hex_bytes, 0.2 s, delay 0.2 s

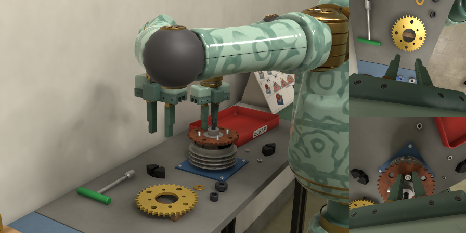R 104 447 1260, 0 100 0, 85 0 52, 21. L -30 351 953, 0 100 0, 83 0 -56, 34. Base. Camera 1402, 0 32 95, 100 0 0

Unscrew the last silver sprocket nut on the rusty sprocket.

8008008007FC8007D7EA5800800800800800800B16800800800
